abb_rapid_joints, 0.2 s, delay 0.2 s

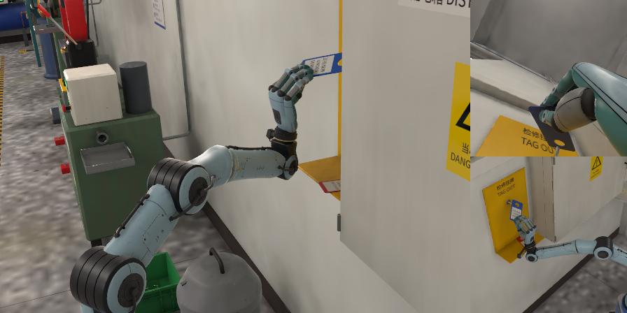R joints 11 12 43 56 6 -101 -25, 1012 -169 309, 58 -46 67, -54 40 74, 0, tips 18 47 147, 23 61 150, 5 61 149, -15 58 145, -32 60 130. Camera -407 -641 693, 83 40 -39, 41 -91 -6
MoveAbsJ [10.5,12.2,42.7,55.6,5.7,-101.2,-25.4], vmax, fine, tool0;
g_MoveTo 0.0;
Set_thumb [17.8,46.8,147.2];
Set_index [23.2,61.3,149.8];
Set_middle [4.9,60.9,148.7];
Set_ring [-14.8,58.1,144.5];
Set_little [-32.4,60.0,130.1];

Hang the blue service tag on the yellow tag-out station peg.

MoveAbsJ [11.5,15.7,41.7,53.1,5.6,-101.0,-24.6], vmax, fine, tool0;
Set_thumb [21.0,68.3,138.6];
Set_index [23.1,44.2,142.8];
Set_middle [5.1,59.1,147.8];
Set_ring [-14.3,55.3,143.8];
Set_little [-32.3,59.9,130.2];
